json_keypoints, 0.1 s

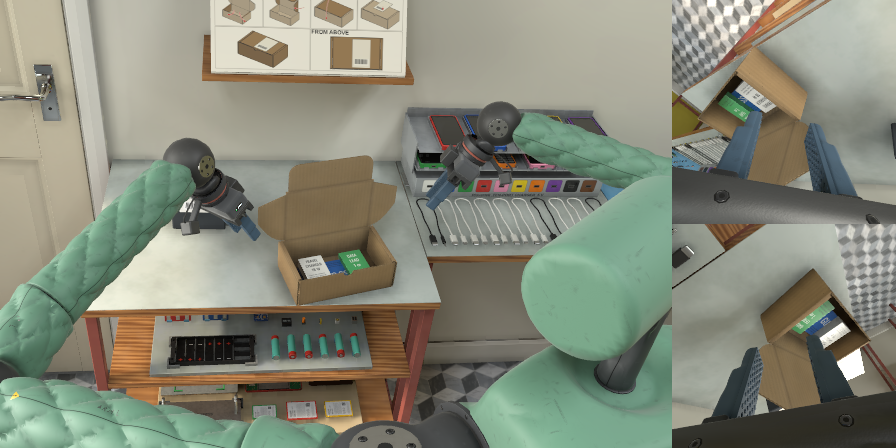R 774 -207 180, 10 50 -86, -86 47 17, 40. L 777 201 180, 9 -50 -86, 88 45 -18, 40. Base. Camera -292 509 1062, 72 -34 -61, -36 -93 8
{"right": {"points": [761.3, -267.4, 282.9, 800.0, -221.1, 174.9, 747.8, -192.6, 185.3]}, "left": {"points": [767.1, 261.4, 283.1, 803.6, 214.4, 174.7, 751.1, 187.6, 185.2]}, "base": [0.0, 0.0, 0.000]}

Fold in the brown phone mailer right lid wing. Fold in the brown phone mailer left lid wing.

{"right": {"points": [797.2, -267.1, 285.8, 833.6, -210.7, 181.9, 776.4, -192.9, 189.0]}, "left": {"points": [803.7, 260.6, 285.3, 837.7, 203.5, 181.0, 780.6, 187.2, 188.5]}, "base": [-0.2, 0.0, 0.000]}
